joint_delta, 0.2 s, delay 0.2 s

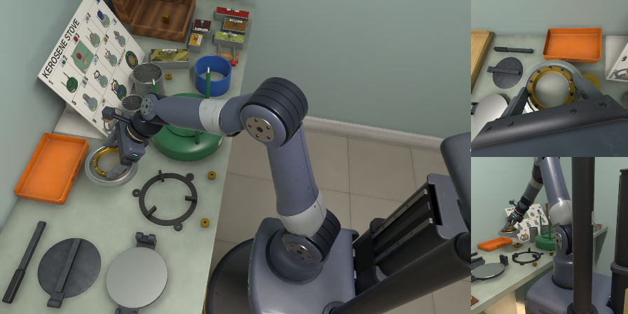R joints 26 32 88 48 41 99, 595 -141 172, 60 25 -76, 39 -92 0, 91. Torso joints 458. Base. Camera 276 355 1035, -1 -54 -84, -99 -12 9

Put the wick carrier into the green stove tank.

R606442492457579520493 B500500500
